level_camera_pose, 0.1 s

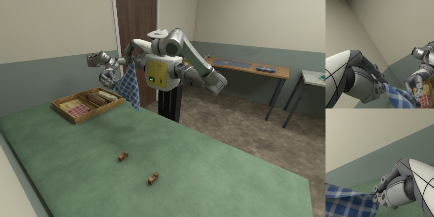R -286 315 823, 63 44 -64, -68 -9 -72, 0, tips 18 47 135, 27 54 136, 7 53 136, -11 52 132. L -152 152 739, -61 76 24, 73 65 -21, 0, tips 19 -52 131, 27 -61 136, 6 -51 132, -11 -53 131. Base. Camera 1410, 1 50 87, 100 -3 0
R428579456563544436432491428000t500500500i500500500m500500500r500500500 L462538435439576524573565479000t500500500i500500500m500500500r500500500 B500500500

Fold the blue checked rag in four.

R427578457558553437432488428000t504532484i494481491m498488493 L463541433440578519577563486000t502479489i495520492m500501499
